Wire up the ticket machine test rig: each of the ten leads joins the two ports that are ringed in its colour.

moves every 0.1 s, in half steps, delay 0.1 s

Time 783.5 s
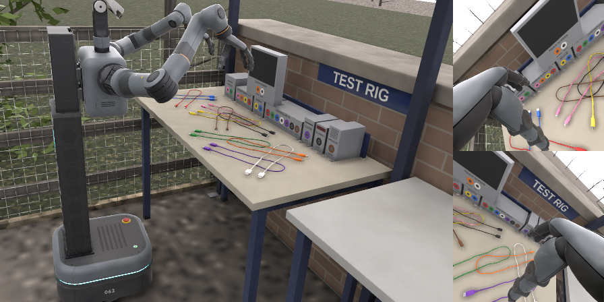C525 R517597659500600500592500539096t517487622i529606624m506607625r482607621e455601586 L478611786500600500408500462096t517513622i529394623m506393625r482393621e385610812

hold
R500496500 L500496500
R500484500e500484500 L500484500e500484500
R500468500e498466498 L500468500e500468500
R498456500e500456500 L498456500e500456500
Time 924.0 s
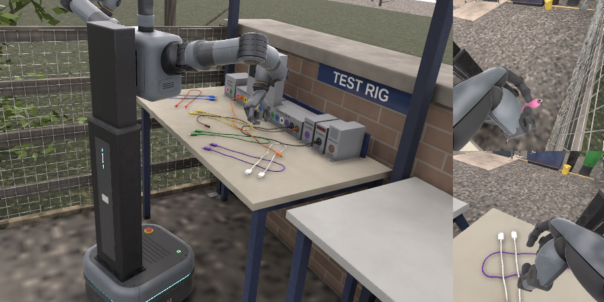C525 R548647635537588471421514441019t517522608i526570609m506544575r487540567e529567593 L332605809463588529521478595000t516467608i525445610m506455563r486457557e335554737

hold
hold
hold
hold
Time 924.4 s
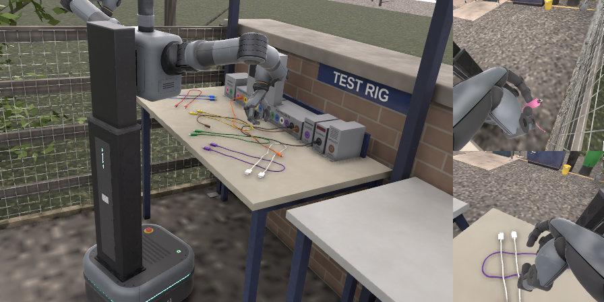C525 R548647635537588471421514441019t517522608i526570609m506544575r487540567e529567593 L331605809463588529521478595000t516467608i525445610m506455563r486457557e335554737

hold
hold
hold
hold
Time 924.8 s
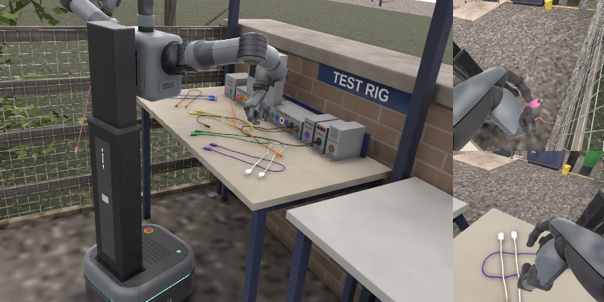C525 R548647635537588471421514441019t517522608i526570609m506544575r487540567e529567593 L331605809463588529521478595000t516467608i525445610m506455563r486457557e335554737

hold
Li499507495
hold
hold
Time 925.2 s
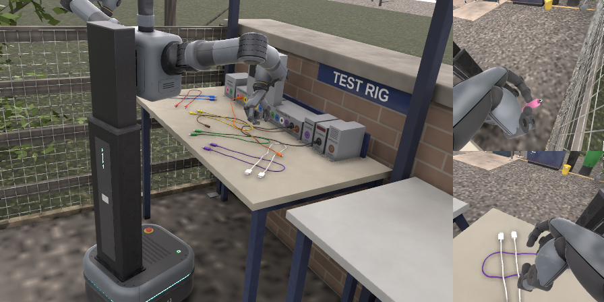C525 R548647635537588471421514441019t517522608i526570609m506544575r487540567e529567593 L331605809463588529521478595000t516467608i525445610m506455563r486457557e335554737

hold
hold
hold
hold
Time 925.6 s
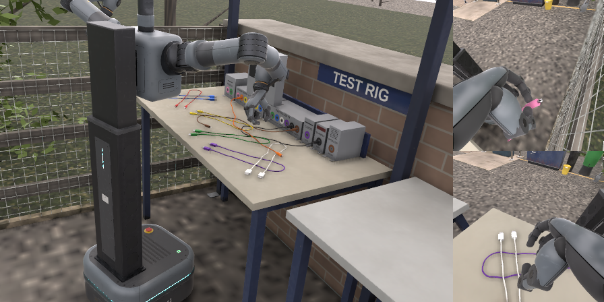C525 R548647635537588471421514441019t517522608i526570609m506544575r487540567e529567593 L331605809463588529521478595000t516467608i525445610m506455563r486457557e335554737

hold
hold
hold
hold
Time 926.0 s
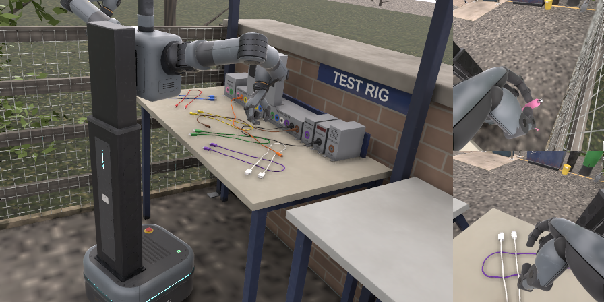C525 R548647635537588471421514441019t517522608i526570609m506544575r487540567e529567593 L331605809463588529521478595000t516467608i525445610m506455563r486457557e335554737

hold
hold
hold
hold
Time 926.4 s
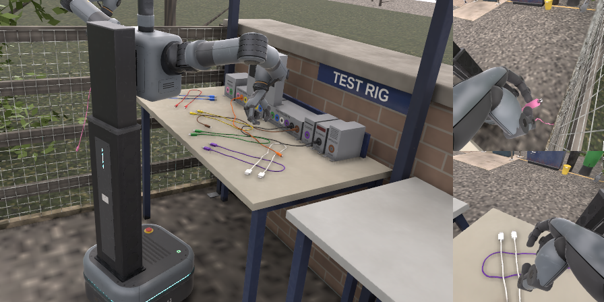C525 R548647635537588471421514441019t517522608i526570609m506544575r487540567e529567593 L331605809463588529521478595000t516467608i525445610m506455563r486457557e335554737

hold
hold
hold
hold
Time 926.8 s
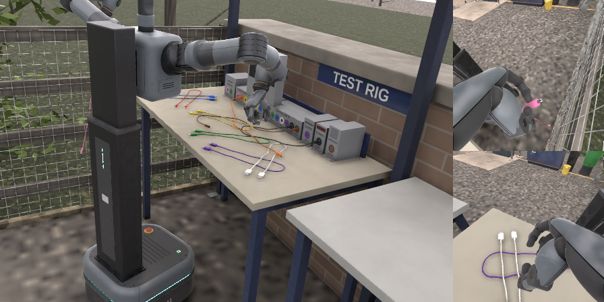C525 R548647635537588471421514441019t517522608i526570609m506544575r487540567e529567593 L331605809463588529521478595000t516467608i525445610m506455563r486457557e335554737

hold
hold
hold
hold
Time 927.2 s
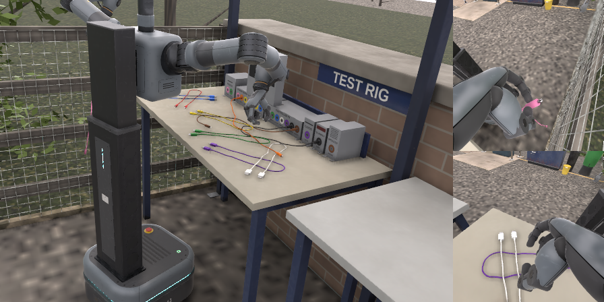C525 R548647635537588471421514441019t517522608i526570609m506544575r487540567e529567593 L331605809463588529521478595000t516467608i525445610m506455563r486457557e335554737

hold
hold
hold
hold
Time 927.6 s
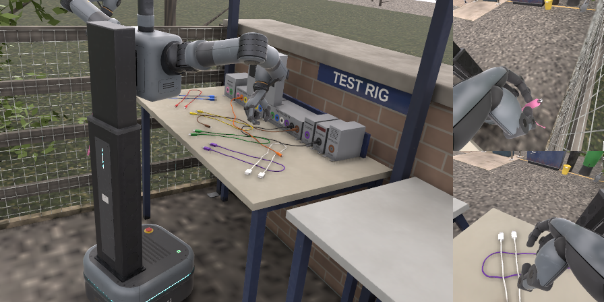C525 R548647635537588471421514441019t517522608i526570609m506544575r487540567e529567593 L331605809463588529521478595000t516467608i525445610m506455563r486457557e335554737

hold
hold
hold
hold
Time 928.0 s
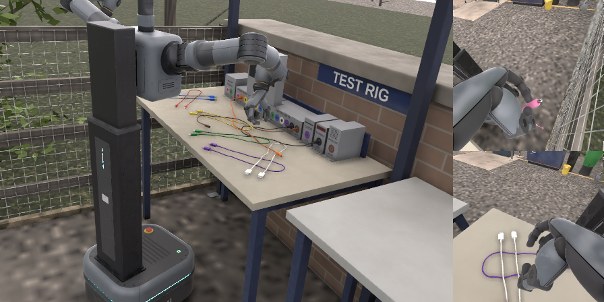C525 R548647635537588471421514441019t517522608i526570609m506544575r487540567e529567593 L331605809463588529521478595000t516467608i525445610m506455563r486457557e335554737

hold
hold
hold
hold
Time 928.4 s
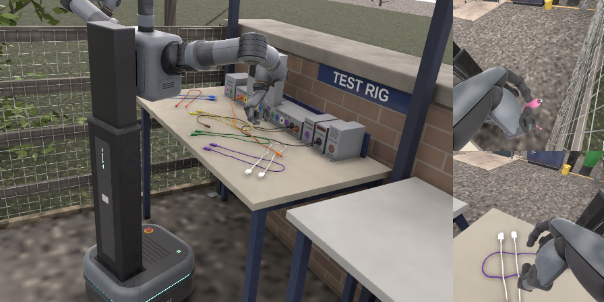C525 R548647635537588471421514441019t517522608i526570609m506544575r487540567e529567593 L331605809463588529521478595000t516467608i525445610m506455563r486457557e335554737

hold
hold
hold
Lt501495499i499507495
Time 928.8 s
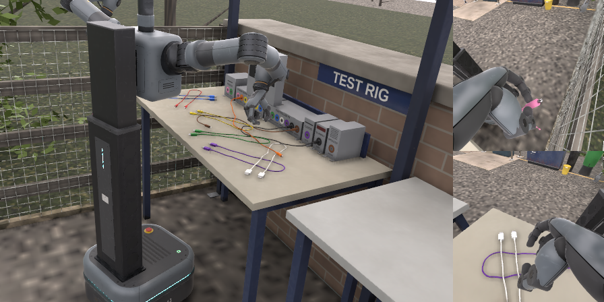C525 R548647635537588471421514441019t517522608i526570609m506544575r487540567e529567593 L331605809463588529521478595000t516467608i525445610m506455563r486457557e335554737

hold
hold
hold
hold
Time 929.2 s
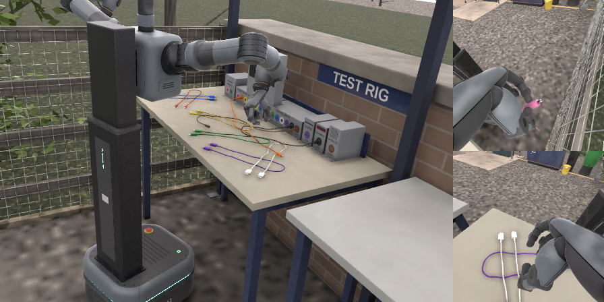C525 R548647635537588471421514441019t517522608i526570609m506544575r487540567e529567593 L331605809463588529521478595000t516467608i525446609m506455563r486457557e335554737

hold
hold
hold
hold
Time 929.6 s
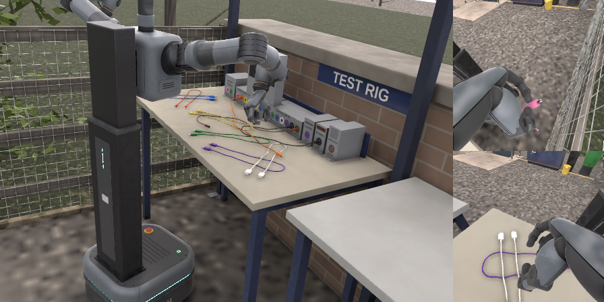C525 R548647635537588471421514441019t517522608i526570609m506544575r487540567e529567593 L331605809463588529521478595000t516467608i525446609m506455563r486457557e335554737

hold
hold
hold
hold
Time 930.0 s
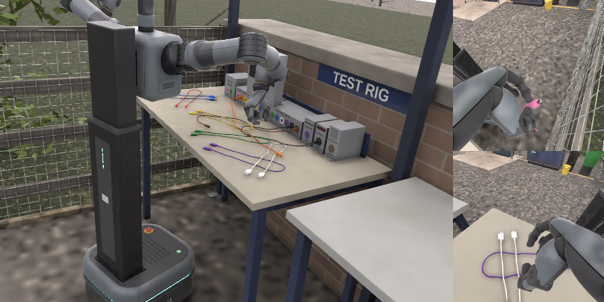C525 R548647635537588471421514441019t517522608i526570609m506544575r487540567e529567593 L331605809463588529521478595000t516467608i525446609m506455563r486457557e335554737

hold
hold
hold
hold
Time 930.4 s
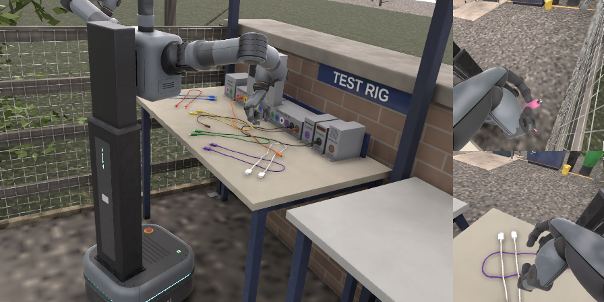C525 R548647635537588471421514441019t517522608i526570609m506544575r487540567e529567593 L331605809463588529521478595000t516467608i525446609m506455563r486457557e335554737

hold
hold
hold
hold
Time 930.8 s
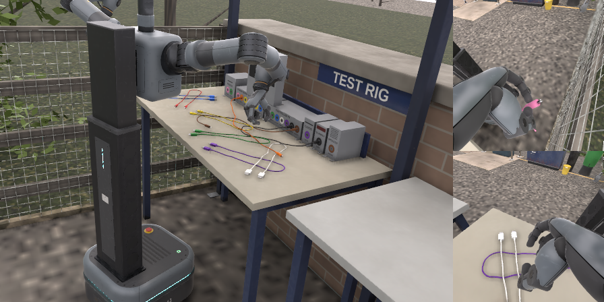C525 R548647635537588471421514441019t517522608i526570609m506544575r487540567e529567593 L331605809463588529521478595000t516467608i525446609m506455563r486457557e335554737

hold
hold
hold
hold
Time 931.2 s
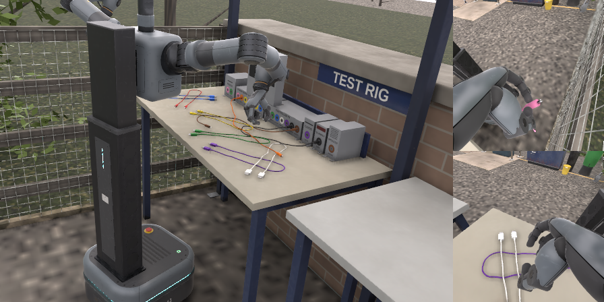C525 R548647635537588471421514441019t517522608i526570609m506544575r487540567e529567593 L331605809463588529521478595000t516467608i525446609m506455563r486457557e335554737

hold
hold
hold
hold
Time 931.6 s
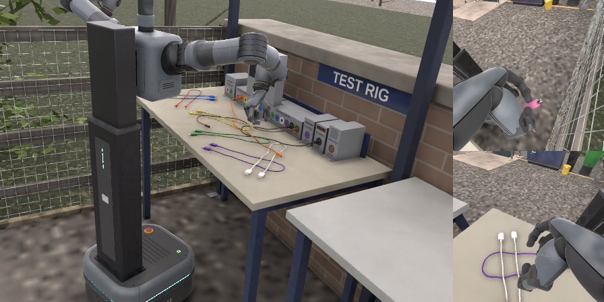C525 R548647635537588471421514441019t517522608i526570609m506544575r487540567e529567593 L331605809463588529521478595000t516467608i525446609m506455563r486457557e335554737

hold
L504488500502506502500
L508476501504510504500e503488488
L514462500505516509500e510474483
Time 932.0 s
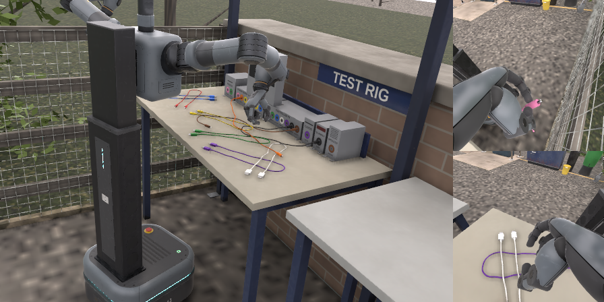C525 R548647635537588471421514441019t517522608i526570609m506544575r487540567e529567593 L332602809462587532525477594000t516467608i525446609m506455563r486457557e336552736

L518450500507522511500e513468477
L522442500509524513500t502494498e511472477
L524440501508524515500e504482478
L524438501509526513500
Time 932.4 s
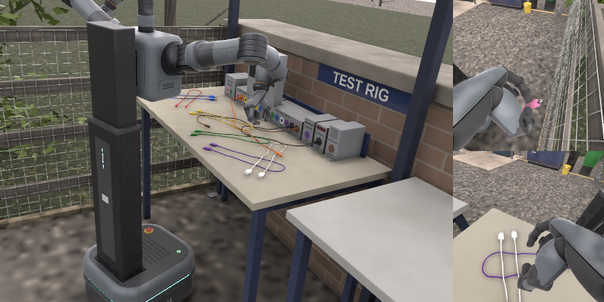C525 R548647635537588471421514441019t517522608i526570609m506544575r487540567e529567593 L336592810461582542541475588000t516467608i525446609m506455563r486457557e337548732

L524438501509526513500
L524440501509526513500t502493497i499508494m500500501
L526440501511526511500t502492497i499509494
L526440499511526509500t502490496i499510493
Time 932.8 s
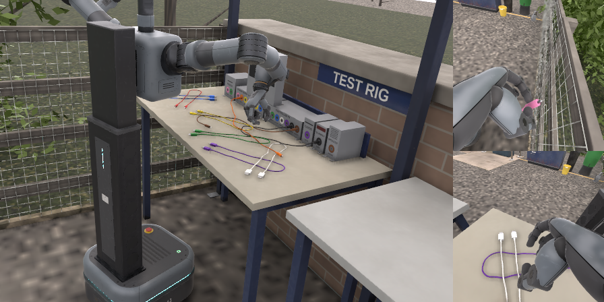C525 R548647635537588471421514441019t517522608i526570609m506544575r487540567e529567593 L342578810463575555560474576000t516467608i525446609m506455563r486457557e338545728

L526444499511526509500t503489495i499511492e492504479
L526446499513528507500t503493497i500508494e488510481
L526446499513528505500t503495498i500507495
L528446497513528505500
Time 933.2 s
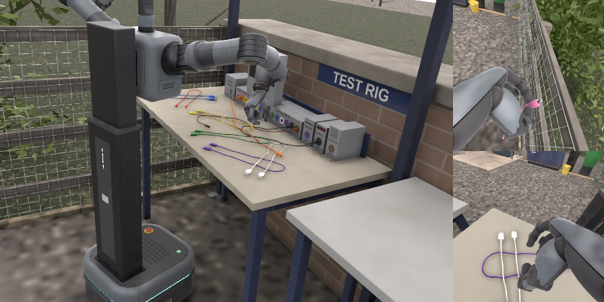C525 R548647635537588471421514441019t517522608i526570609m506544575r487540567e529567593 L348565811472567569576472559000t516467608i525446609m506455564r486457557e337545723

L531448495514528504500t502494498e488512483
L533450496516528504500e483522490
L532450498516528504500e485520492
L535452496514528502500e489516493
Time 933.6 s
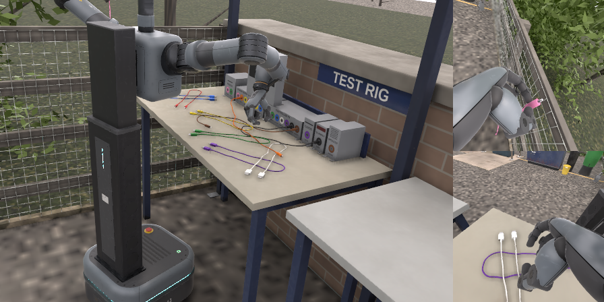C525 R548647635537588471421514441019t517522608i526570609m506544575r487540567e529567593 L356552810487557581588469535000t517467608i525446609m506455564r486457557e333548718

L537452494514526502500e490516497
L539452492516526500500t501493497e487526511
L543454493516528500500t501494498e486528517
L543456493514528500500t501493497
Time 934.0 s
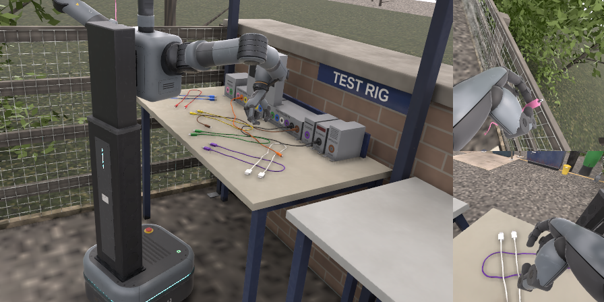C525 R548647635537588471421514441019t517522608i526570609m506544575r487540567e529567593 L364542809503548587593467515000t517467608i525446609m506455564r486457557e331551719

L543456491514526498500t502494498
L547458489514526498500
L549458489514526498500
L550458487515526496500
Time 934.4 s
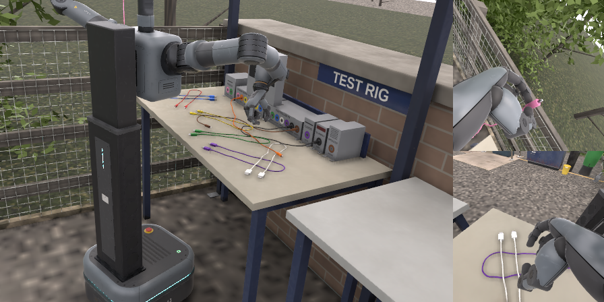C525 R548647635537588471421514441019t517522608i526570609m506544575r487540567e529567593 L377531807523537590593465490000t517467608i525446609m506455564r486457557e330555721

L550460487513526495500
L550460487513524495500
L552460488513524493500
L554462486513524493500e505506531
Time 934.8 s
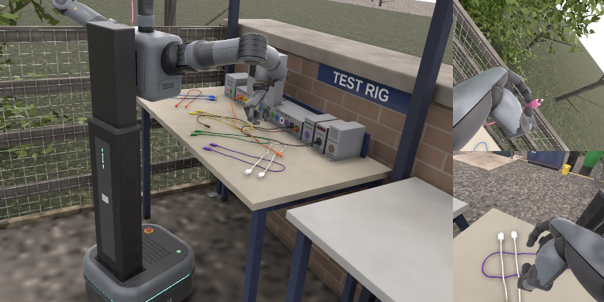C525 R548647635537588471421514441019t517522608i526570609m506544575r487540567e529567593 L389522804541528587588464470000t517467608i525446609m506455564r486457557e330555725

L556462484513524493500
L556462486513524493500
L556464486511524493500
L556464484511524491500t502493497
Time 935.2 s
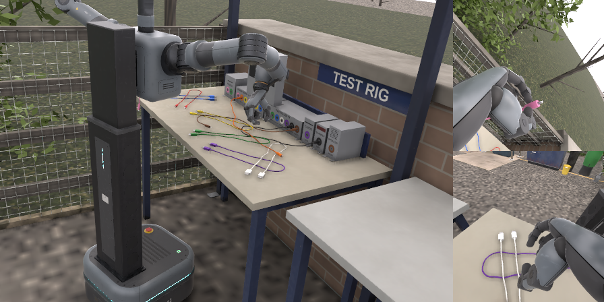C525 R548647635537588471421514441019t517522608i526570609m506544575r487540567e529567593 L402514801558518580579463451000t516467608i525446609m506455564r486457557e333556733

L558464480511524491500t502492496i499508495e513496528
L559462478511524491500t503491495i499509494
L560468480509522491500t502491496i500506497
L562470485509522491500t502491497i500506497
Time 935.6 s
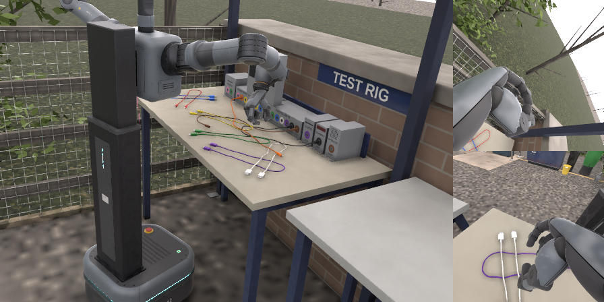C525 R548647635537588471421514441019t517522608i526570609m506544575r487540567e529567593 L413507797570509571568463437000t517462606i524451606m506455564r486457557e335555738

L549478489507518493500t502491496i500508496
L525490497t502491496i499509495
L506496499502504498500t502491496e498498498
hold
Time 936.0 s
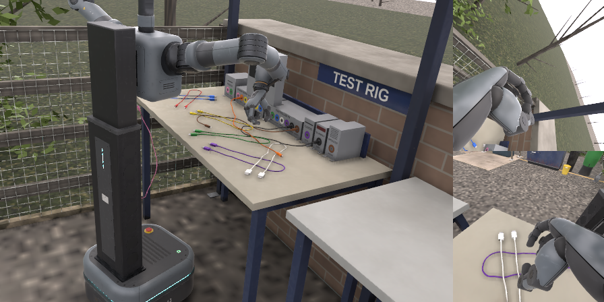C525 R548647636537588471421514441019t517522608i526570609m506544575r487540567e529567593 L422503795577503563560463429000t517460606i524451607m506455564r486457557e340555748

L496498496t502493497i499507496m500499498r500499498
Lt501498499i500502499
Lt501501500i500499500m500500499r500499499
Lt501501500m500501503r500501503
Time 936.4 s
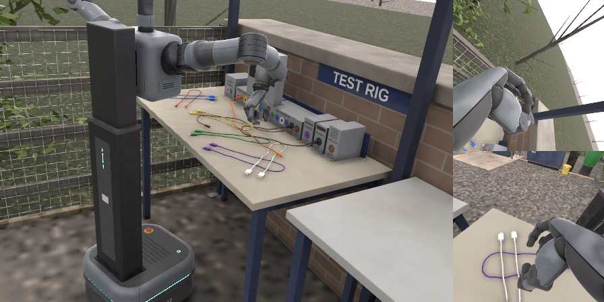C525 R548647635537588471421514441019t517522608i526570609m506544575r487540567e529567593 L422503794578503563559463428000t516461606i524451608m506454562r486457555e339555746

Lm500501504r500502504
Lm500501504r500502504
Lm500501503r500501503
Lt500499500m500500502
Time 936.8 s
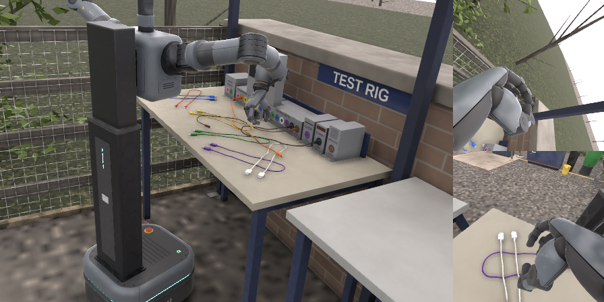C525 R548647635537588471421514441019t517522608i526570609m506544575r487540567e529567593 L422503794578503563559463428000t517462606i524450608m506456567r487459560e339555746

Li500501500m500500502
Lr500500501
Lt501498500
hold
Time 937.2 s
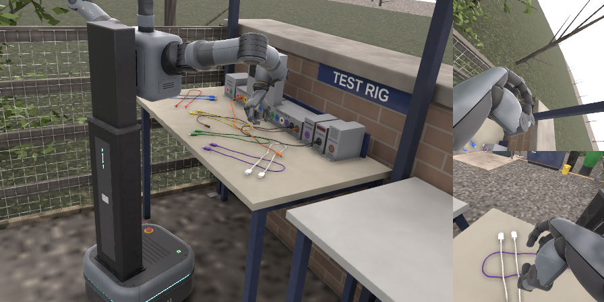C525 R548647635537588471421514441019t517522608i526570609m506544575r487540567e529567593 L422503795578503563559463428000t517462607i524450608m506456569r487459561e339555746

B500500496
Li500502500 B500500486
B500500473
R500500498 L502500498 B500500460
L504498496t501498499 B500500450
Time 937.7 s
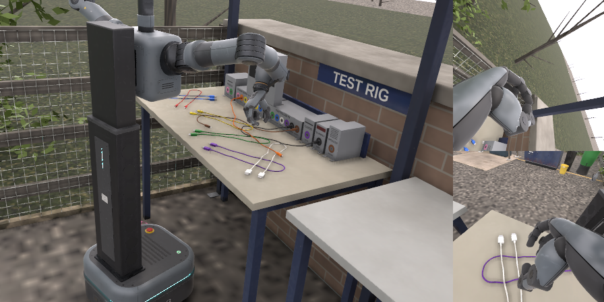C525 R547647631536588469419514444019t517522608i526570609m506544575r487540567e527567589 L427503795580503560556463426000t517462607i524450609m506456569r487459561e343555749

R500502496 B500500441
L502500500 B500500434
Li500501499 B500500428
L500500498 B500500425
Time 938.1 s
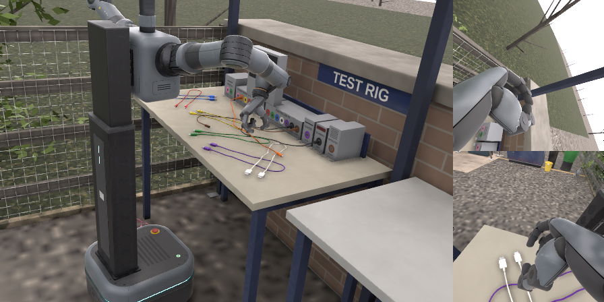C525 R539647605529588463409514461019t517522608i526570609m506544575r487540567e508567566 L455503790590503543541463417000t517462607i524451609m506456569r487459561e366555765

B500500424
R500500498 B500500424
B500500427
B500500432
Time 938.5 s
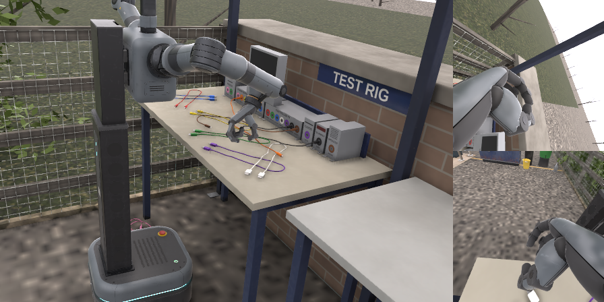C525 R524647579520588457402514483019t517522608i526570609m506544575r487540567e484567549 L484503778598503521520463409000t517462607i524450608m506456569r487459561e392555775

B500500439
R500498502 L498500502 B500500448
B500500458
B500500470
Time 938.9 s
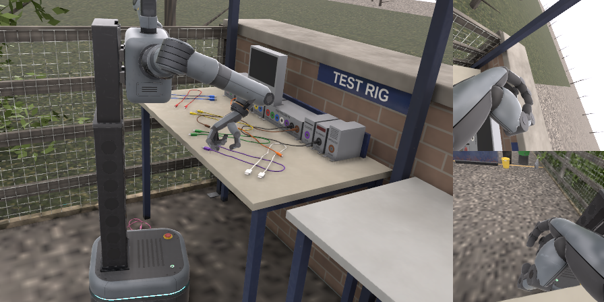C525 R510647563513588455401514499019t517522608i526570609m506544575r487540567e469567541 L503503766600503505505463407000t517462607i524450608m506456569r487459561e408555777

L498500504t500499499i500501499 B500500482
R502500502 B499500494
B493500500
B482500501
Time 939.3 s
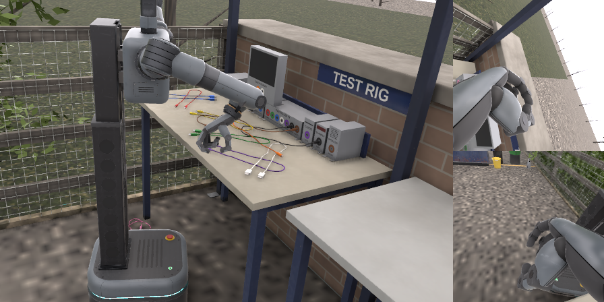C525 R504647558510588454401514505019t517522608i526570609m506544575r487540567e462567538 L509503761600503498500463407000t516462607i524450608m506456569r487459561e415555777

B470500501
B460500500
B451500500
B443500500
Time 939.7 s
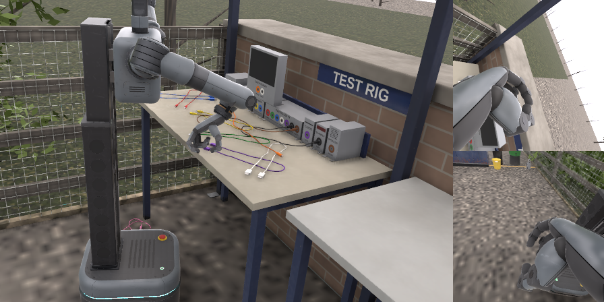C525 R493647557510588454401514505019t517522608i526570609m506544575r487540567e450567536 L498503760600503499500463407000t516462607i524450608m506456569r487459561e403555776

B438500500
B436500500
Lt501498500 B436500500
B438500500
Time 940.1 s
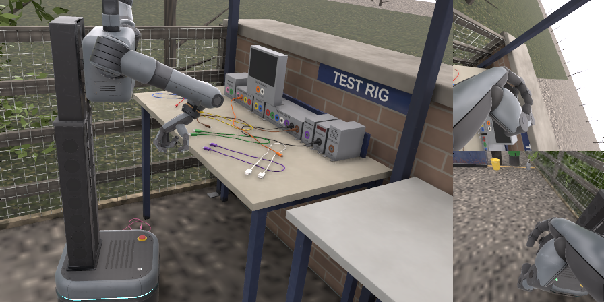C525 R466647553510588454401514505019t517522608i526570609m506544575r487540567e424567533 L471503756600503499500463407000t516462607i524450608m506456569r487459561e377555772

B443500500
B449500500
Lt501498499 B457500500
B467500499
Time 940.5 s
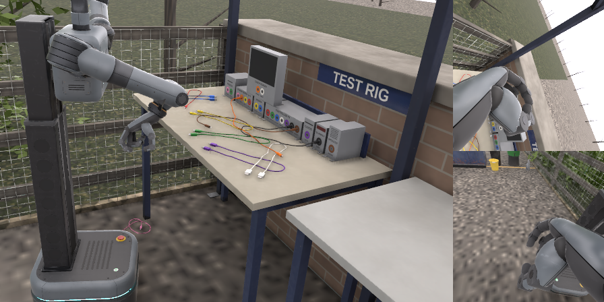C525 R437647549510588454401514505019t517522608i526570609m506544575r487540567e394567529 L442502752600502499500463407000t517461607i524450608m506456569r487459561e347555768

B479500499
B491500500
hold
hold
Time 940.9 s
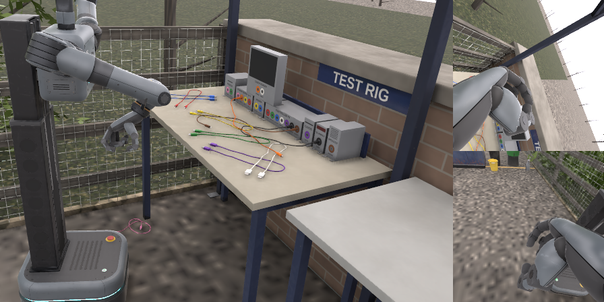C525 R429647548511588454401515505019t517522608i526570609m506544575r487540567e388567528 L434502751600502498499463407000t517461607i524450608m506456569r487459561e341555767

Lt501499499
hold
hold
hold
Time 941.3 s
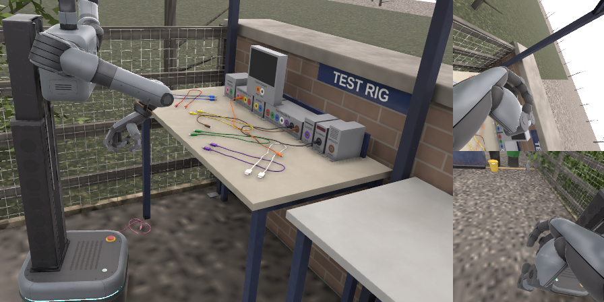C525 R430647548510588454401514505019t517522608i526570609m506544575r487540567e389567528 L436503751600503499500463407000t517461607i524450608m506456569r487459561e341555768

hold
hold
hold
L495510506500494502500
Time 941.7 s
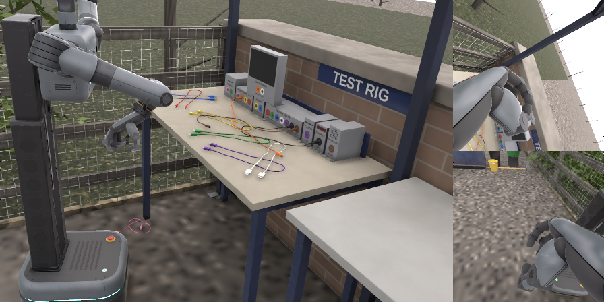C525 R431647548510588454401514505019t517522608i526570609m506544575r487540567e389567528 L436503751600503499500463407000t517462607i524450608m506456569r487459561e341555768

L491522511499488506500t500502500i500497500m500500501r500500501
L488536517499480510500t500509501i501488501m500500504r500501503
L485548523499474512500t501514502i502481501m500500506r500501505
L485554525499470512500t500514501i501483501
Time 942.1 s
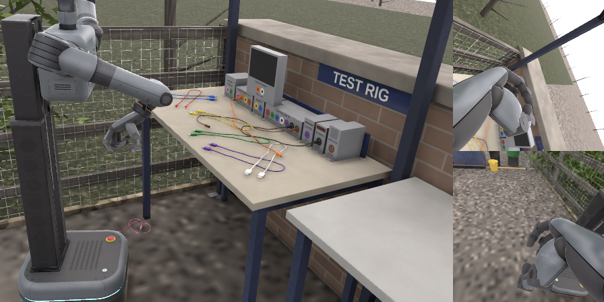C525 R430647548510588454401514505019t517522608i526570609m506544575r487540567e388567528 L434509755599508510512463408001t517467607i525443609m506456571r487459563e337554765

L485556525498468514500t500509500
L485558527496468514500t500504499r500500501e477478475
L485558527495466513500e473474471
L483558524495466513500
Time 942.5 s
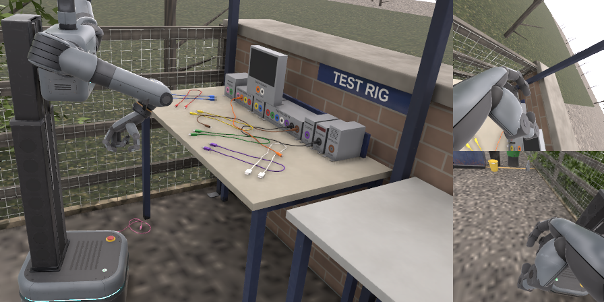C525 R430647548510588454401514505019t517522608i526570609m506544575r487540567e388567528 L431520760594516530534463413019t517478608i526429609m506456575r487460566e333551762

L483558524495468513500
L483562526493468513500
L483564528491468511500
L481566528491468511500
